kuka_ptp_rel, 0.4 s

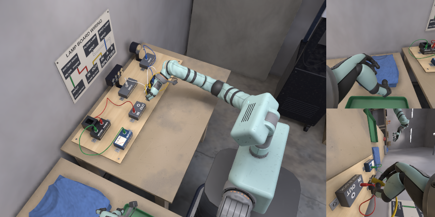R joints 56 42 -13 81 116 -86 -58, 622 -170 1021, 56 28 -78, -18 96 21, 2, tips 16 27 91, 15 47 92, 6 38 53. L joints 2 83 27 115 104 -74 81, 470 400 1082, 23 -51 -83, -91 -41 0, 24, tips 14 -14 90, 13 -64 91, 5 -37 62. Torso joints 230. Base. Camera 179 554 2120, 25 -52 -82, -90 -43 0

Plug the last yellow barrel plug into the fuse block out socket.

R: PTP_REL {A1 2.91, A2 -5.41, A3 1.88, A4 -10.46, A5 -1.44, A6 -1.75, A7 -21.99}
R: GRIP(0.0)
R: SET_thumb({thumb_x -1.1, thumb_y -6.2, thumb_z 6.0})
R: SET_index({index_x -2.0, index_y 4.8, index_z 6.5})
R: SET_middle({middle_x 0.0, middle_y 0.5, middle_z -1.0})
L: GRIP(23.7)
